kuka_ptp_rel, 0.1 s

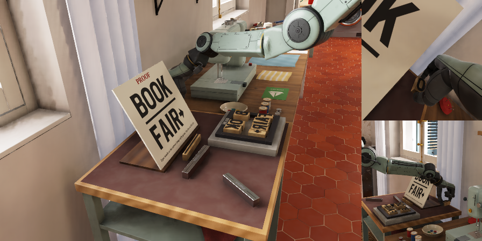R joints 36 35 48 30 -47 -45, 718 -342 51, 13 -2 -99, 99 -7 13, 28, tips 19 23 148, 20 87 150, 8 53 80, -13 49 72. Torso joints 740. Base. Camera 452 657 484, 20 -88 -44, -98 -19 -6

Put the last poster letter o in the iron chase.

PTP_REL {A1 0.21, A2 -2.06, A3 4.37, A4 -0.71, A5 -1.16, A6 0.93}
GRIP(13.5)
SET_middle({middle_x 0.0, middle_y 0.0, middle_z -1.3})
SET_ring({ring_x 0.0, ring_y 0.1, ring_z -0.9})
